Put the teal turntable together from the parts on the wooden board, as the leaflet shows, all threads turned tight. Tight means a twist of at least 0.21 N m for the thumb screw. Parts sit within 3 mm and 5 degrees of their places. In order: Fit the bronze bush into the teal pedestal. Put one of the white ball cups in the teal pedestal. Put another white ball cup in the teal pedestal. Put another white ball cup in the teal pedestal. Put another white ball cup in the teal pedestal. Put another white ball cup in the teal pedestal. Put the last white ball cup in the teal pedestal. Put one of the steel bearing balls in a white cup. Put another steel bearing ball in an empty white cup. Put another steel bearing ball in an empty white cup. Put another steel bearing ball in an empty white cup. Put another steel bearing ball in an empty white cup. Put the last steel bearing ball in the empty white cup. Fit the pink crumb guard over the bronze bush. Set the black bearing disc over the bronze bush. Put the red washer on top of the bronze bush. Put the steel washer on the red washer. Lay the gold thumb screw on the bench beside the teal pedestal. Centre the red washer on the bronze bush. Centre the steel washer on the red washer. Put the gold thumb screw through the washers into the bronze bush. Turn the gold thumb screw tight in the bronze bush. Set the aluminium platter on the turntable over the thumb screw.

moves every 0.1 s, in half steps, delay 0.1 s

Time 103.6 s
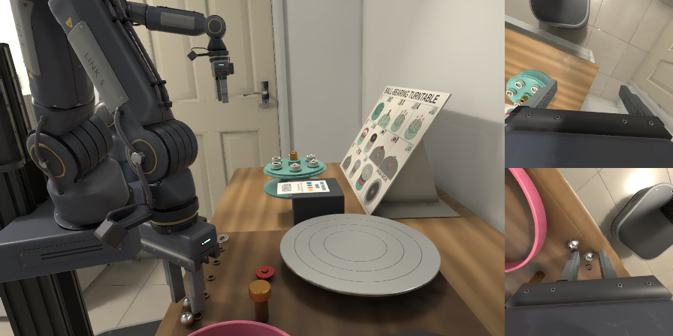C515 R469575349500600500420500560033e438446363 L474515527500600500481500598110e398439523

hold
hold
hold
hold
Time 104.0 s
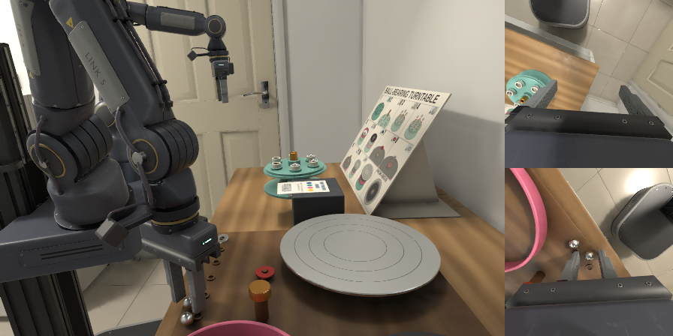C515 R469575349500600500420500560029e438446363 L474515527500600500481500598110e398439523

hold
hold
hold
R498490504
R500476508
